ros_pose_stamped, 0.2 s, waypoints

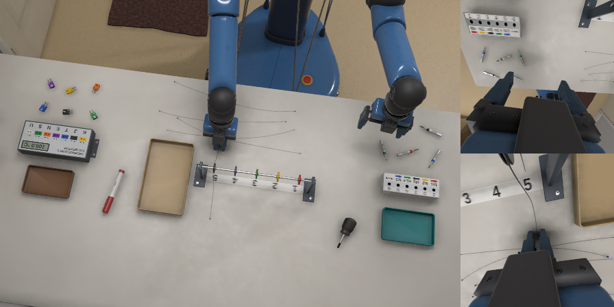R 637 -87 796, 23 3 -97, 12 -99 0, 13. L 535 335 974, 0 0 -100, 0 -100 0, 94. Camera 1125 58 2278, -30 -7 -95, -26 97 1
right_pose: {position: {x: 0.6366, y: -0.0874, z: 0.7964}, orientation: {x: -0.991, y: -0.058, z: -0.118, w: 0.007}}
right_gripper: {position: 0.0127}
left_pose: {position: {x: 0.5347, y: 0.3348, z: 0.9741}, orientation: {x: 1.000, y: 0.001, z: 0.000, w: 0.000}}
left_gripper: {position: 0.0940}

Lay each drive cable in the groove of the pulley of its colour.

right_pose: {position: {x: 0.6366, y: -0.0871, z: 0.8044}, orientation: {x: -0.991, y: -0.058, z: -0.119, w: 0.008}}
left_pose: {position: {x: 0.5343, y: 0.3348, z: 0.9743}, orientation: {x: 1.000, y: 0.000, z: 0.000, w: 0.000}}
